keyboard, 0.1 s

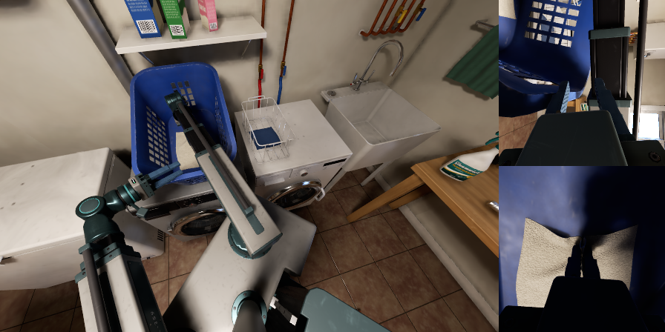R -339 684 692, -4 98 18, 91 -4 41, 3. L -250 488 317, 71 16 68, 11 -99 12, 36. Camera 771, 0 83 56, 100 0 0

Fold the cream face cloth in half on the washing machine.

R> r2 s1 i2 j1 z3 L> a2 r4 w2 i1 l1 z4
